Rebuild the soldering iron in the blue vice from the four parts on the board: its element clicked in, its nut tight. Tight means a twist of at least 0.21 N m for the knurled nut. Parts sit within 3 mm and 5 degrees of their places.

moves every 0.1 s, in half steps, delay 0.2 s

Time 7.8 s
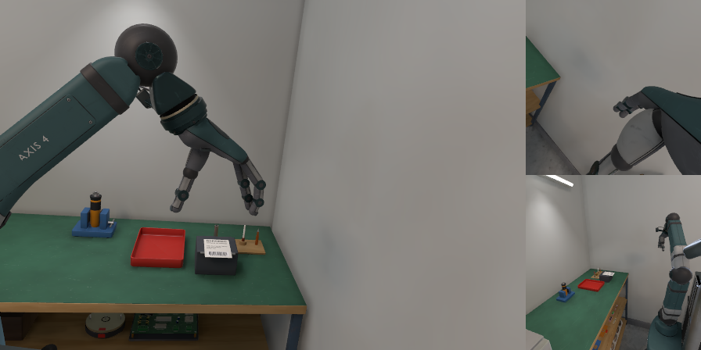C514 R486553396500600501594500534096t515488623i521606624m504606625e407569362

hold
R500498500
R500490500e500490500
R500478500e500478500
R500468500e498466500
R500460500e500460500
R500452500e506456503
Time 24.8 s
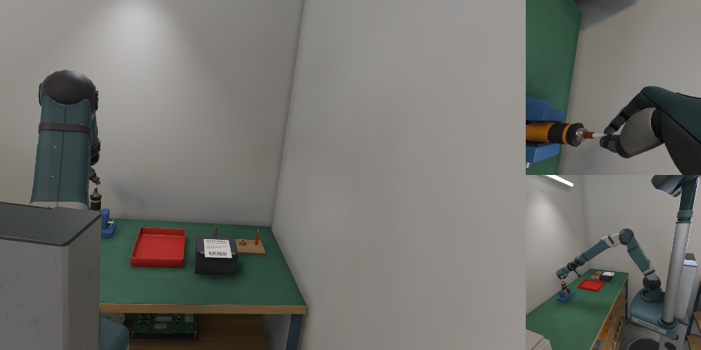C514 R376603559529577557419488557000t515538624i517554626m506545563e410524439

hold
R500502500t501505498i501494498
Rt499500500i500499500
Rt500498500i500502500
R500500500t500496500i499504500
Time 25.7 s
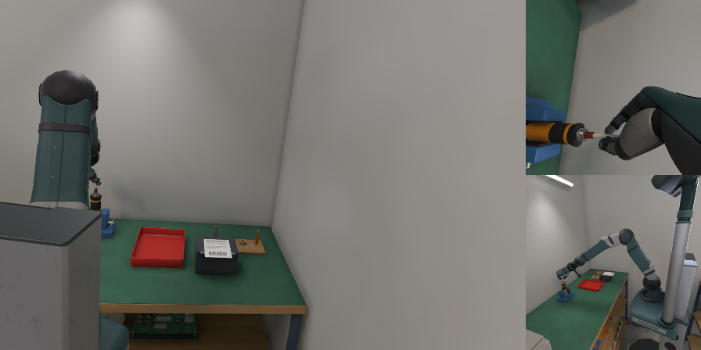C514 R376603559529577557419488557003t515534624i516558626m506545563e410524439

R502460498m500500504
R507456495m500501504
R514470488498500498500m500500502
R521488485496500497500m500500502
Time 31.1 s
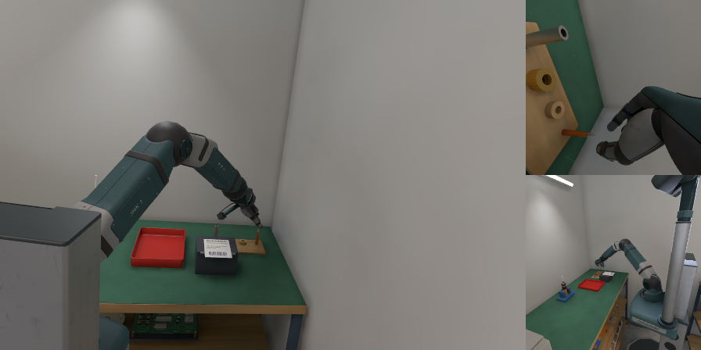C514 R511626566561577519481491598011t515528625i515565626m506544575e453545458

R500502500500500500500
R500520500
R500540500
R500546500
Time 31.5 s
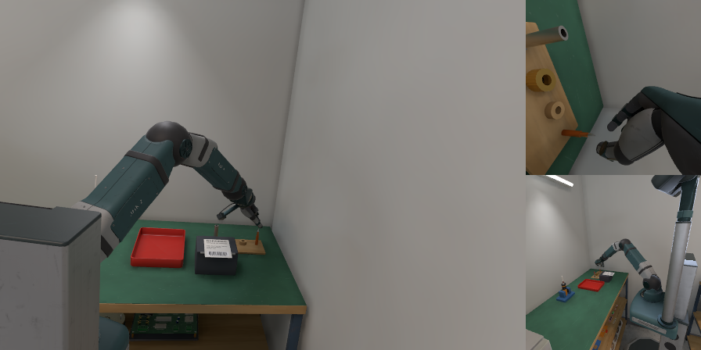C514 R511626566560577519481490598011t515528625i515565626m506544575e453545458

R500536500
R500520498
hold
R500500500
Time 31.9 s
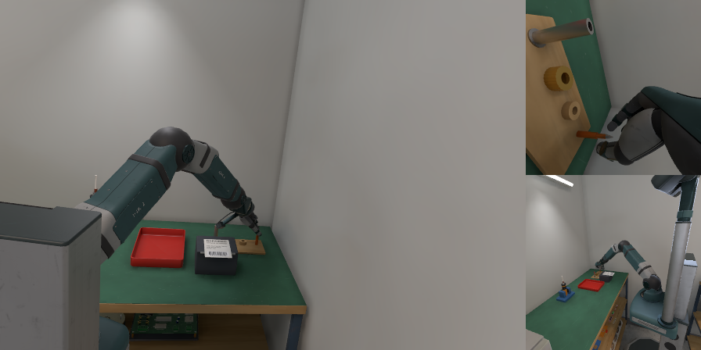C514 R512634566560577519481490598011t515528625i515565626m506544575e454548461

hold
Rt500506500i501493500
R500500500
Ri501493500
Rt500505500i501493500
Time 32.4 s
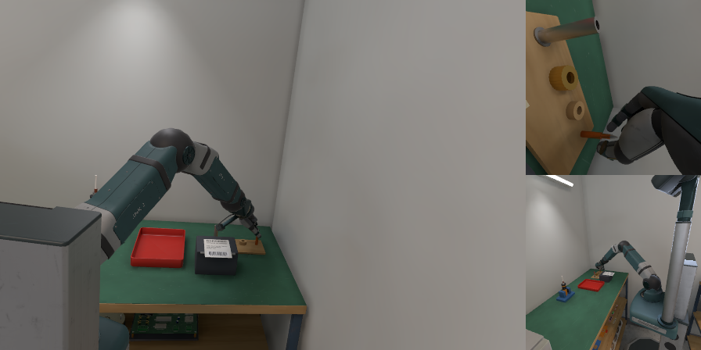C514 R512635566560577519481490598007t515531625i516562626m506544575e455549461

Rt500505500i501493500
Rt500505500i501493499
R500496500t500502499i500496498
R500482500t501506498i501493498m500500498
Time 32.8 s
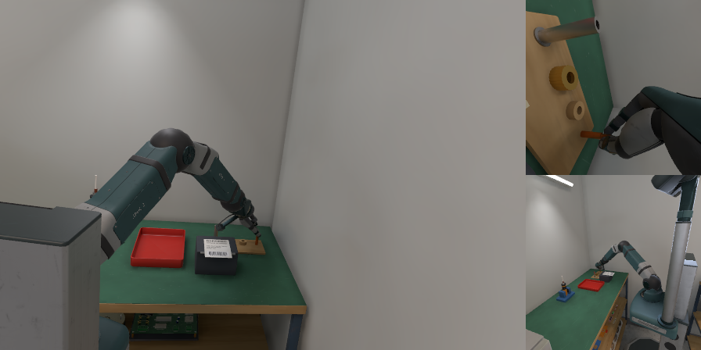C514 R512635566560577519481490598000t515536625i517555627m506544575e455549461

R500462500t501510496i501490496m500500497
R498438500i502489496m500500497
R492424499t501510497i502489496m500500497
R474412498500496500500m500500497
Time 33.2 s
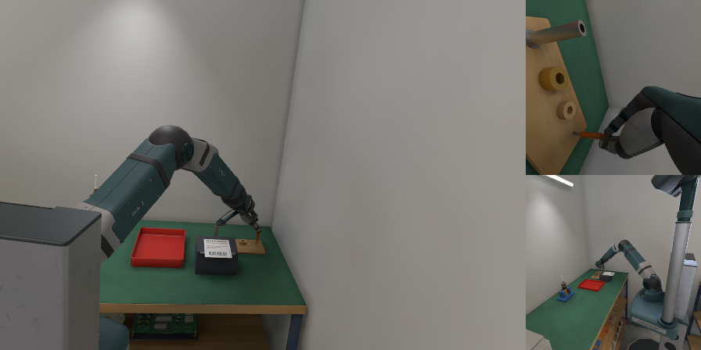C514 R512629566560577519481490598000t515537624i516553626m506544572e454547460

R454408496500494500500m500500497
R432418497500490500500m500500497
R415434496500488500500
R404450494498486500500m500500497
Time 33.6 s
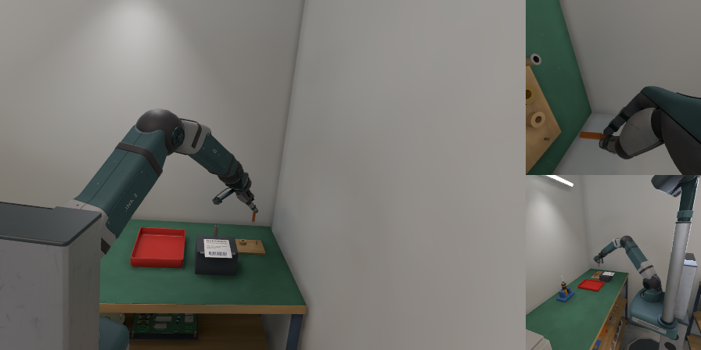C514 R505611566560577522478490597000t515537624i517553626m506544569e449538454

R396462493498484502500
R391472494500484502500m500500497
R389478496500484500500
R387480495500482500500
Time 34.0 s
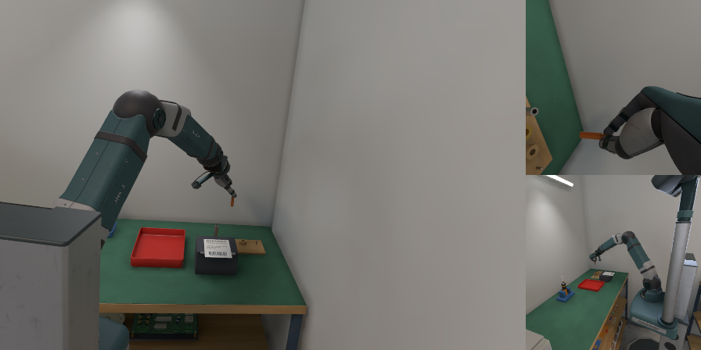C514 R484601564558577527468491594000t515537624i517553626m506544566e441530447

R388480493500482500500m500501498
R388480493500482502500
R387480495500482502500
R385480495500480500500
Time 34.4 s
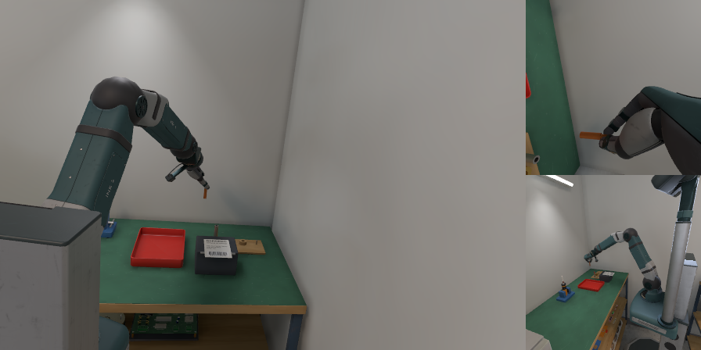C514 R461596563554577535456490589000t515537624i517553626m506545563e433524441

R388480493498480500500
R388480493498480502500
R388480493500480502500
R385480495500480502500
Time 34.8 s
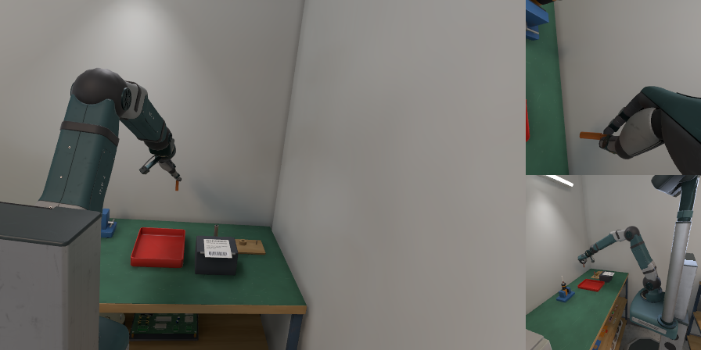C514 R438592562549577542444491582000t515537624i517553626m506545562e426521436

R385480495500480500500
R388480493500480500500
R388480493500480500500
R386478493500480502500
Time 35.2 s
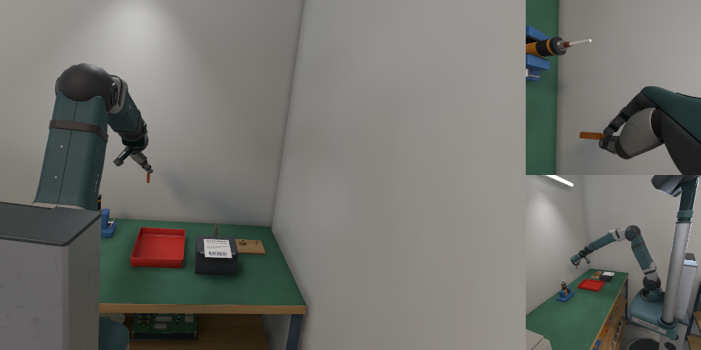C514 R414588561542577548433491573000t515537624i517553626m506545562e421520433

R388480493500482502500
R394484492500482500500
R406488494500484500500
R424500495500488500500t502510497
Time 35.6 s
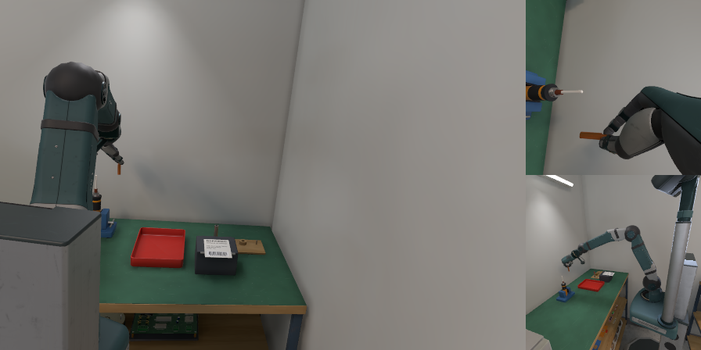C514 R391584559535577553423491564000t515537624i517553626m506545562e416520432

R444512497500490502500
R468512497
hold
hold
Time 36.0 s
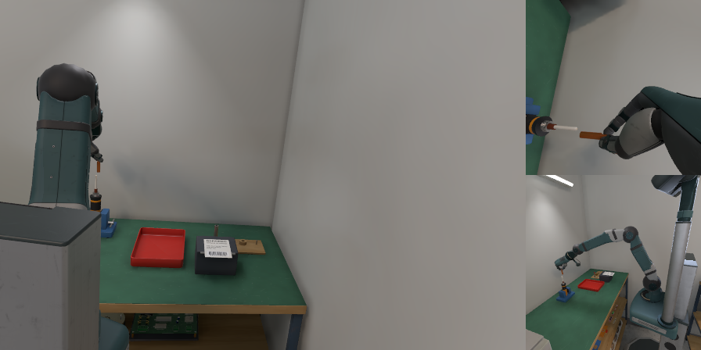C514 R377584559530577556418491557000t515537624i517553626m506545562e413521434

hold
R498506500504500501500
R498512500506500501500
R498516500
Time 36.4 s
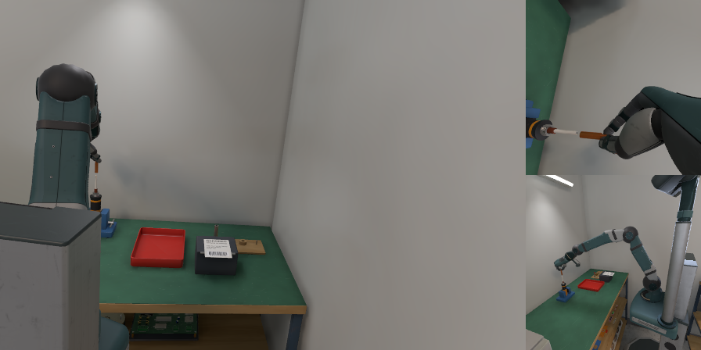C514 R376584559530577556418490557000t515537624i517553626m506545562e412521434

R500518500502500500500
R500522500
R500524500
R500524500
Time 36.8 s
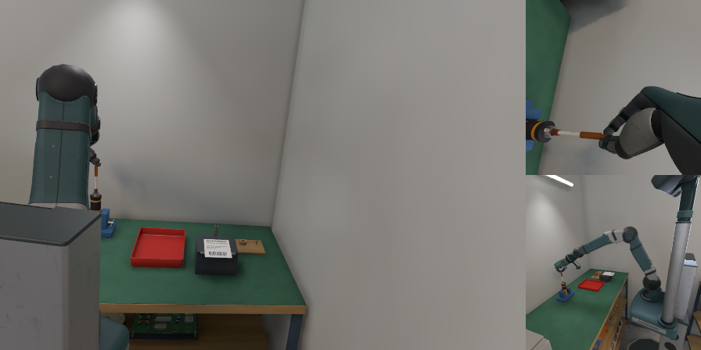C514 R376588559529576558418489556000t515537624i517553626m506545562e412521434

R500524500
R500520500
R500514500
hold
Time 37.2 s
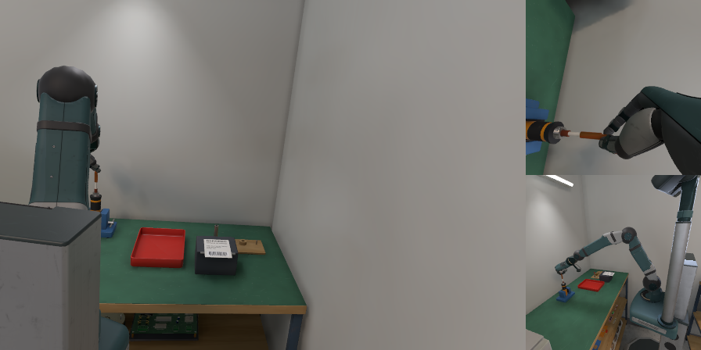C514 R376593559529576558418488556000t515537624i517553626m506545562e412522436

hold
R500502500t502508498i501493498
Rt501503499i500498499
Rt500499500i500501500
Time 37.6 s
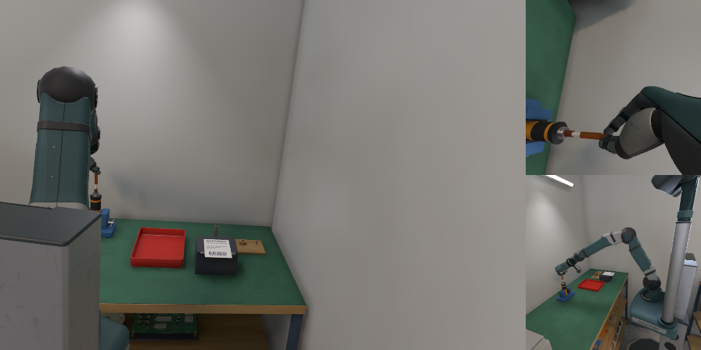C514 R376594559529576558418488556000t515537624i517553626m506545562e411522436

R500500500t500496500i500503500
R500498500t500495500i500504500
R500492500t500487500i499515499m500499505
R500472500t500492500i498512499m500499504
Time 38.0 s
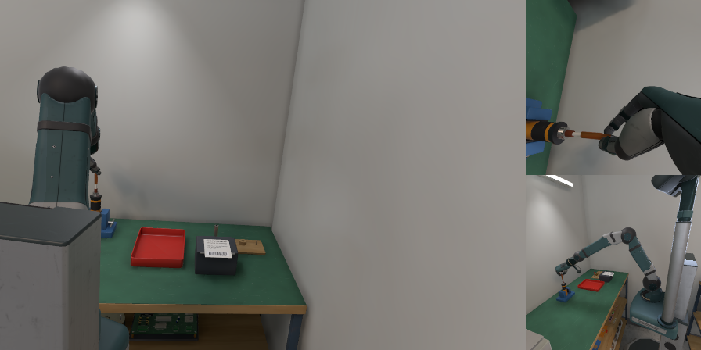C514 R376595559529576558418489556001t515534625i517556626m506545562e411522436

R506454501m500499508
R535458500500506500500i499502500m500500505
R567478501500512500500m500501504
R589506503500516500500m500500502
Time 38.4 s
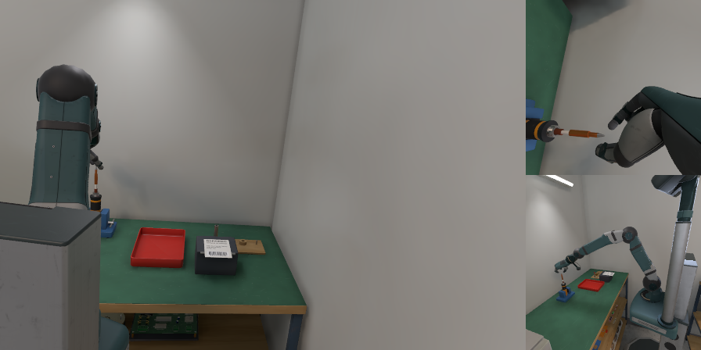C514 R377588559530576558418488557015t515526624i515568625m507544569e412522435

R599530502498518500500m500500502
R603540503498518500500m500500502
R605542501498518500500m500500502
R605544501500518500500
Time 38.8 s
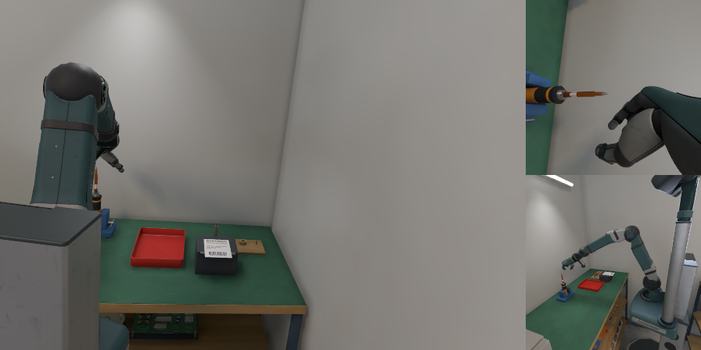C514 R395591559536576554425489566016t515525624i515568625m507544572e416520433

R605542503500518500500
R605542503498518500500
R605544501498518500500
R605544501500518500500
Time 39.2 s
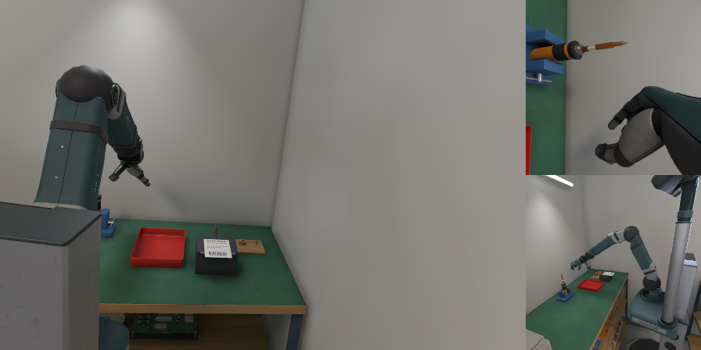C514 R417599559542577548435489575016t515525624i515568625m507544574e421521435

R605542503500518500500
R605542503498518500500
R605542501498518500500
R605542501500518500500
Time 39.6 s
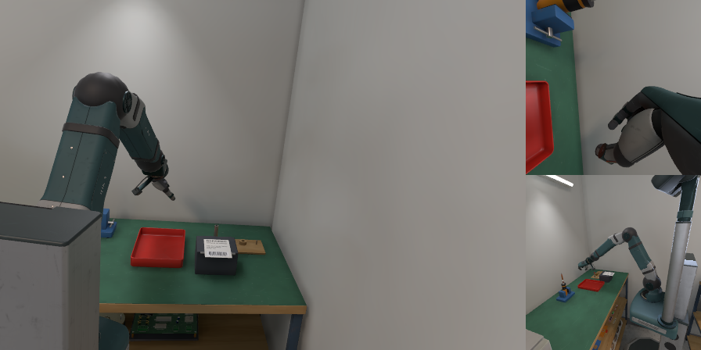C514 R438609560548577542445489583016t515525624i515568625m507544574e426523439

R605542501500518498500
R601540501500516498500
R593536501500516500500
R581530501500514500500
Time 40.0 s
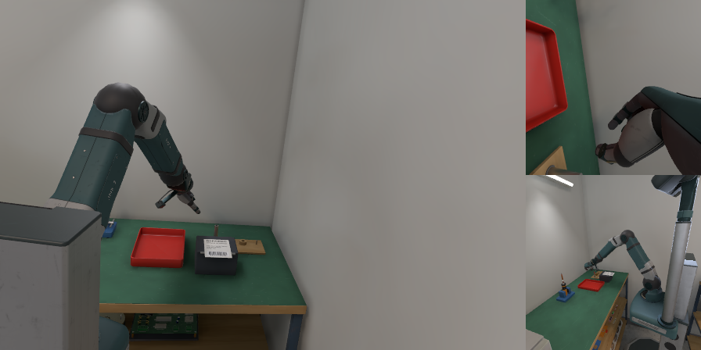C514 R460618560553577534457490590016t515525624i515568625m507544574e432527445

R565526501498510500500
R537514498
R514504498
R502500498
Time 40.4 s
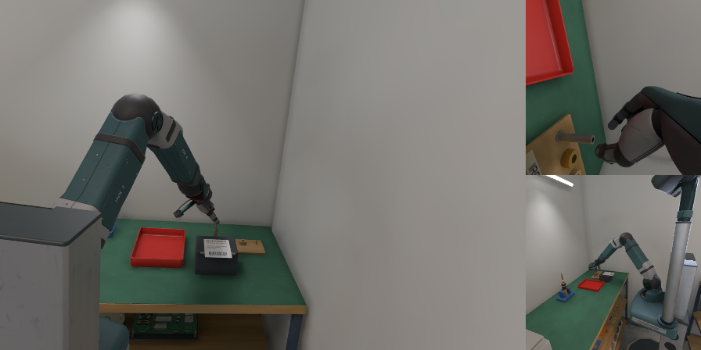C514 R475624561556578529465491593016t515525624i515568625m507544574e438532450

hold
R500504500
R500522500502500500500
R500540500
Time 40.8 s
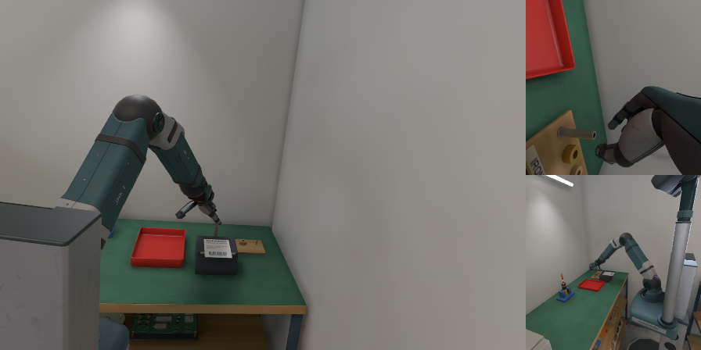C514 R476624561556578529465491593016t515525624i515568625m507544574e439532451

R502544500500500500500
R500536500
R500520500
R500508500
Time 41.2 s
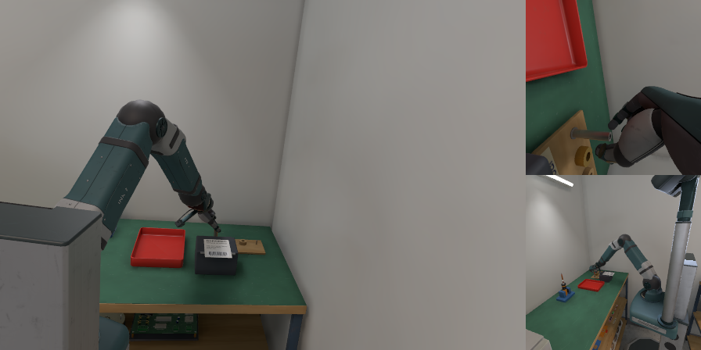C514 R476632561556577529465491593016t515525624i515568625m507544574e440535454

hold
hold
Rt500505500i500495500
hold
Rt500505500i500495500
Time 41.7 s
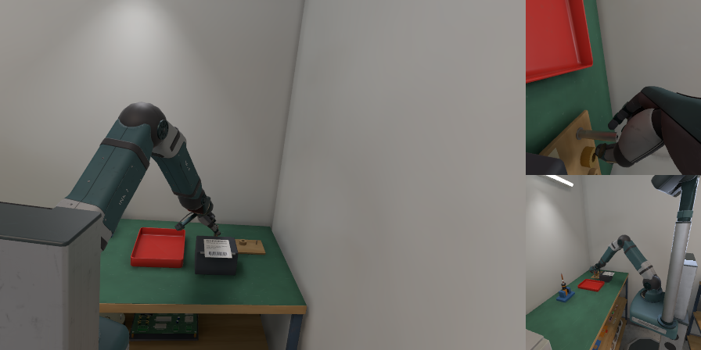C514 R476634561556577529465491593016t515525624i515568625m507544574e440536455

Rt500505500i500495500
Rt500504500i501495500
Rt500505500i501494500
Rt500505500i501494500
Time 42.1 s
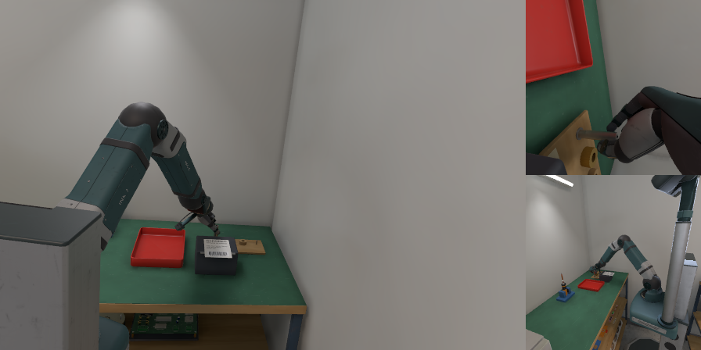C514 R476634561556577529465491593006t515532625i515562626m507544574e440536455

Rt500501500i500498500
Rt500504498i500495498
Rt501509497i501492497m500500497
R500490500t501510497i502491497
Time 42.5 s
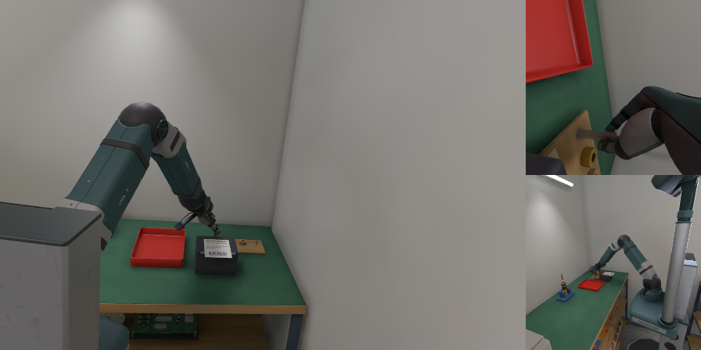C514 R476634561556577529465490593003t515534625i516559626m507544574e440536455

R500470500t501510497m500500497
R498448498i501491497m500500497
R494428499m500500497
R482414499500498500500m500500497
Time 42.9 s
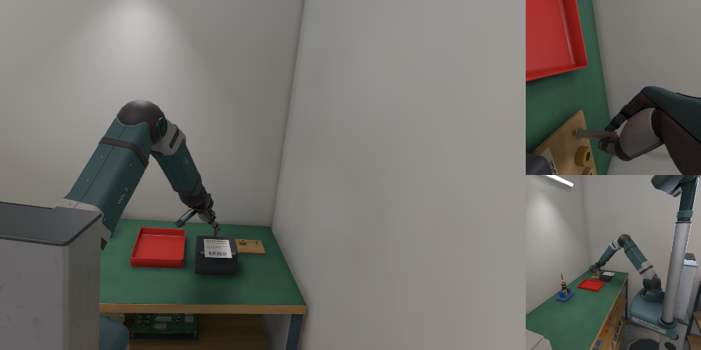C514 R476630561556577529465491593001t515535624i517558626m507544571e440535454

R466404498500494500500
R445408499500490500500m500500497
R425416500500488500500
R411432499500484500500
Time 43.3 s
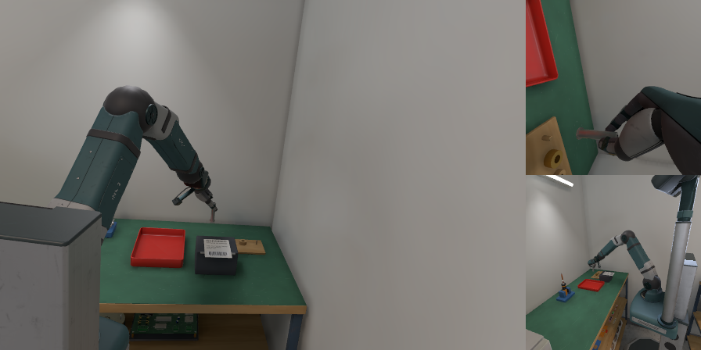C514 R471611560555577531462490592001t515535624i516558626m507544567e437528446

R401444498500484500500m500500497
R395454499500482500500
R391460498498482500500
R389464498498480500500
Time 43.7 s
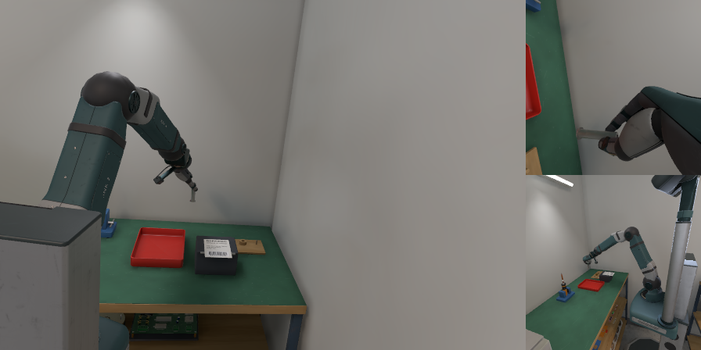C514 R452597560552577537452490587001t515535624i516558626m507544564e430522437

R389466498500480500500
R389466500500480502500
R387466499500480502500
R387466499500480500500
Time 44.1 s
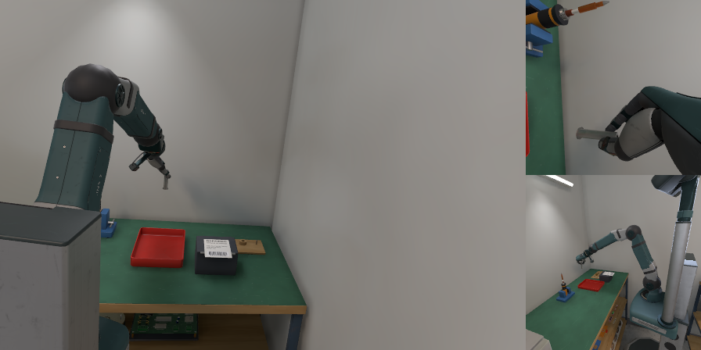C514 R429590559546577544440491579001t515535624i516558626m507544563e424520433

R387464497500480500500
R387464497500480500500
R387464497500480502500
R391468498500482502500
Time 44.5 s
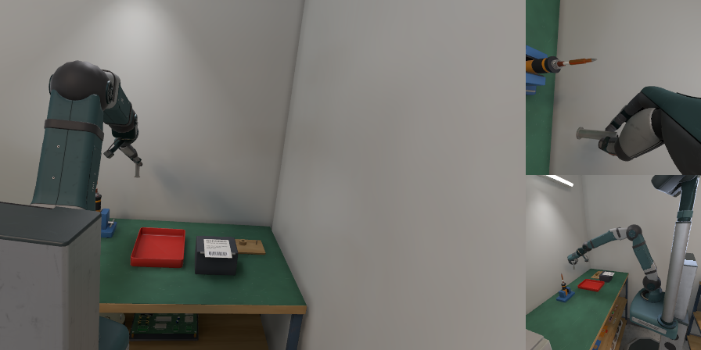C514 R406582559540577550429491570001t515535624i516558626m507544563e420519431

R397472497500482500500
R411482497500484500500
R431498499500488500500
R456508499
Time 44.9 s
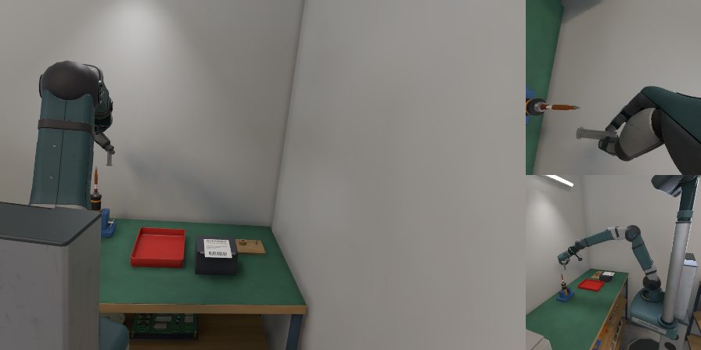C514 R384576559533577555420491560001t515535624i516558626m507544563e415520431

R478506498
hold
R498500500500500500500
hold
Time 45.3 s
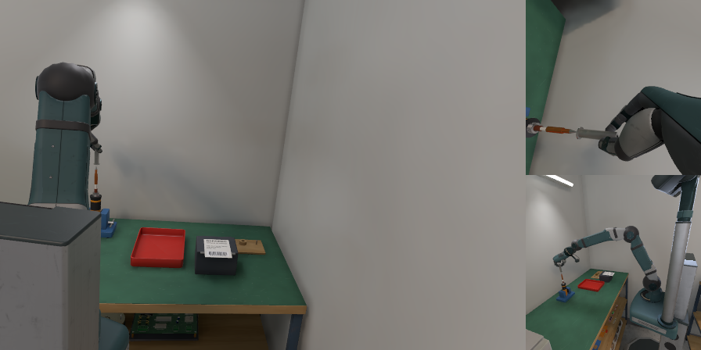C514 R376576559530577556418491557001t515535624i516558626m507544563e413521433

R500506500
R500518498
R500530498
R500532500
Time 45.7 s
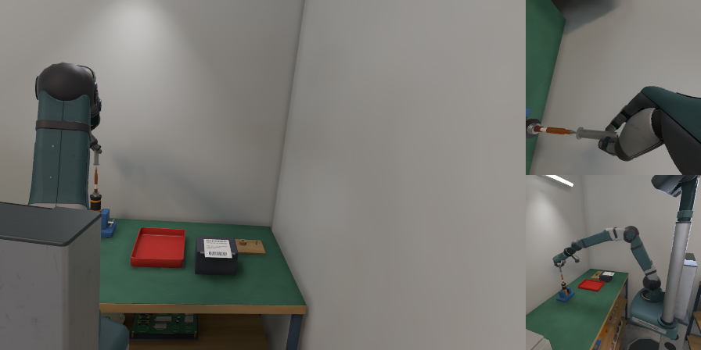C514 R376577559530577556418491557001t515535624i516558626m507544563e413521433

R500530500
R500528500
R500528498
R500532500
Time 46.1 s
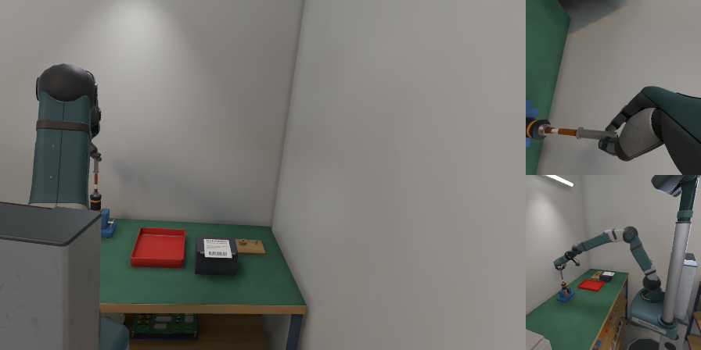C514 R376584559530577556418491557001t515535624i516558626m507544563e412521434

R500536500
R500538500
R500538498
R500534500
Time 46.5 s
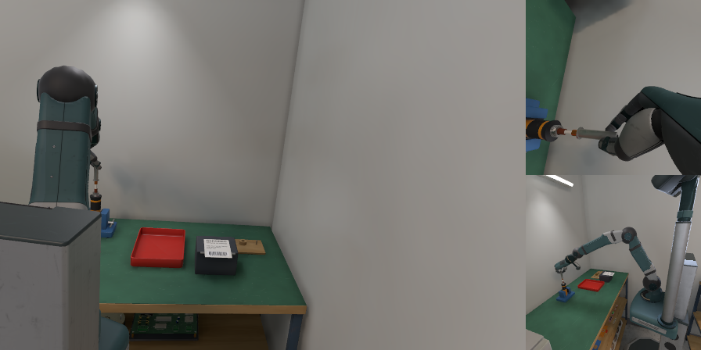C514 R376591559530577556418491557001t515535624i516558626m507544563e412522436

R500528500
R500524500
R500516500
R500510500
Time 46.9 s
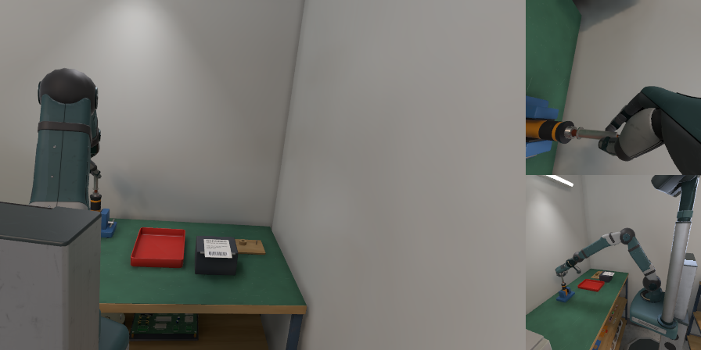C514 R376598559530577556418491557001t515535624i516558626m507544563e411523438

hold
R500502500
hold
hold
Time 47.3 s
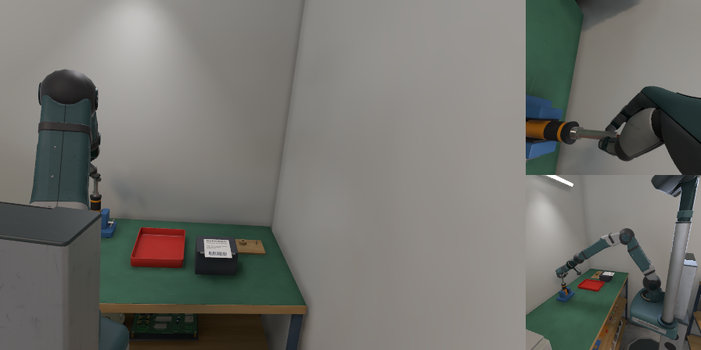C514 R376600559530577556418491557001t515535624i516558626m507544563e411524439

hold
Rt500504499i501495499
R500502500t499500500i500499500
Rt500498500i500502500
R500500500t500496500i499504500
R500498500t500490500i499511499m500500502
R500492500t500485500i499516499m500497504
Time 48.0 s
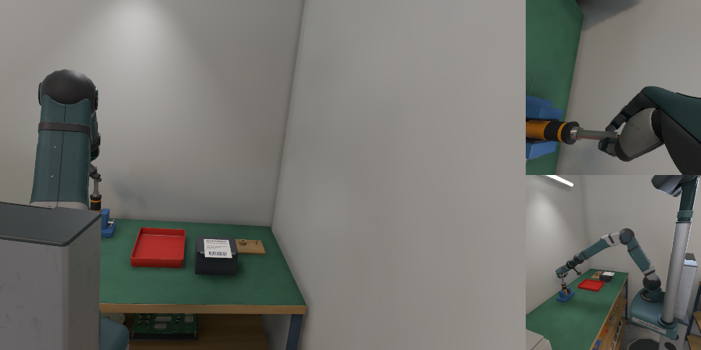C514 R376600559530577556418491557003t515533624i516559626m507544563e411524439

R500468500t500489500i500512500m500499507
R500444500i500506500m499500506
R500428498m499501506
R500428498m500501505
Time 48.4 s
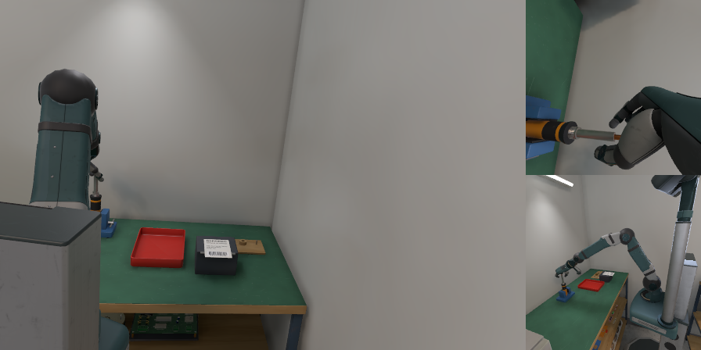C514 R376598559530577556418491557022t515521624i515573625m507542567e411523438

R500452500
hold
hold
hold
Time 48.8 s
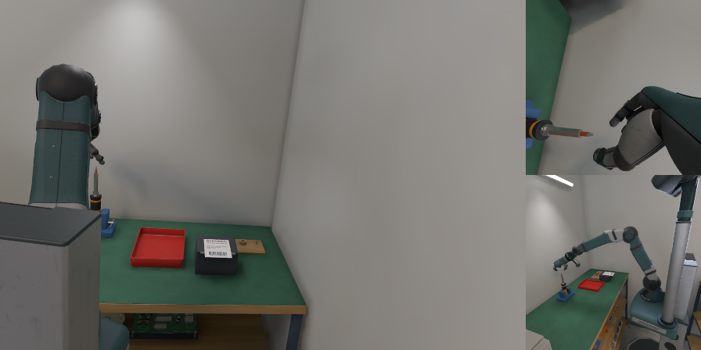C514 R376584558530577556418491556025t515519624i515575625m506543574e412521434

hold
Rt500497501i501504501m499500504
Rt500488502i502515502m499501521
R500498500t500477501i503521501m498522542
Rt500474498i505522499m498555544
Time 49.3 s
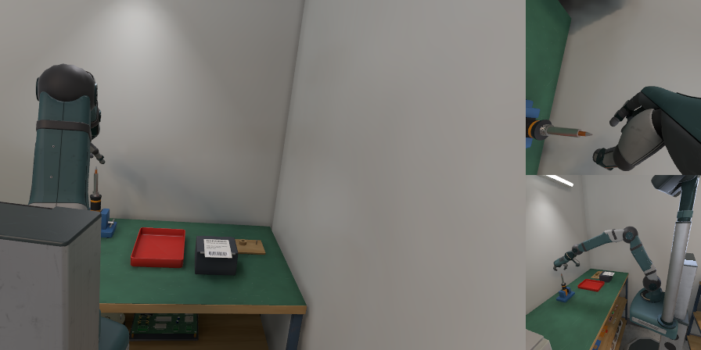C514 R376584559530577556418491557028t515517625i515577626m506543577e412521434

Rt501481497i505517497m499554528
Rm500537508
Rt500496499i501504499m500518500
hold
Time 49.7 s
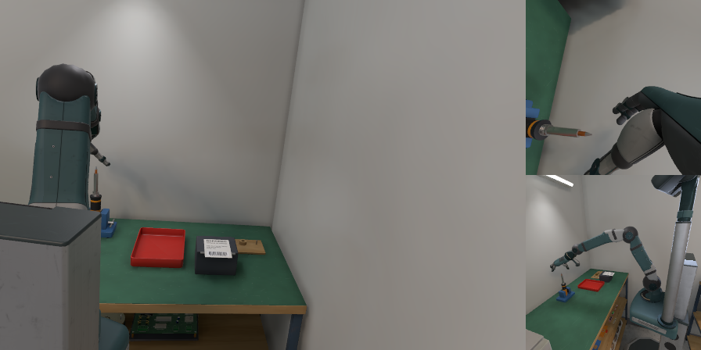C514 R376584559530577556418491557094t515490624i521604625m504594626e412521434

hold
R526510500496506501500t500507501i500494501m500492499
R554518503493514505500t500511501i500489501m500488500
R580526505490522509500t500515501i500486501m500488500
